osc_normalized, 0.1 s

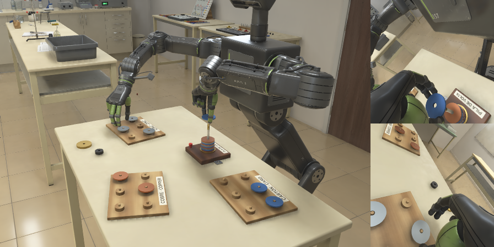R 515 -195 58, 3 2 -100, 77 64 3, 56, tips 15 11 124, 24 82 125, 6 82 125, -10 40 66, -22 39 59. L 304 116 150, -1 -3 -100, 35 94 -3, 41, tips 15 -18 124, 24 -74 125, 6 -74 125, -10 -41 60, -21 -40 55. Base. Camera 907 1089 605, -43 -81 -39, -89 46 0

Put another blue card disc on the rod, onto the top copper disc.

[0.000, 0.000, 0.000, 0.000, 0.000, 0.000, -0.16, 0.000, 0.000, 0.000, 0.000, 0.000, 0.000, 0.000, 0.000, 0.000, 0.000, 0.000, 0.000, 0.000, 0.000, 0.000, -0.001, 0.003, -0.037, 0.000, 0.000, 0.000, 0.46, 0.000, 0.000, 0.000, 0.000, 0.000, 0.000, 0.000, 0.000, 0.000, 0.000, 0.000, 0.000, -0.005, 0.000, -0.011, 0.000, 0.000, 0.000]
